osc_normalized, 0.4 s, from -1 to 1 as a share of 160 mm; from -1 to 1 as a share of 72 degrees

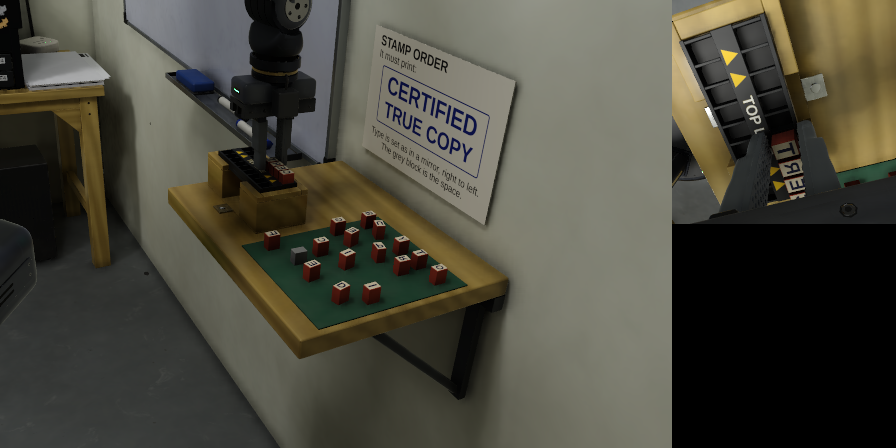R 430 -323 907, -1 0 -100, 60 -80 0, 24. Base. Camera -500 -464 1304, 88 3 -47, 9 -99 9

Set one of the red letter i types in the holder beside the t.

[-0.001, -0.005, 0.071, 0.000, 0.000, 0.000, 0.43, 0.000, 0.000, 0.000]
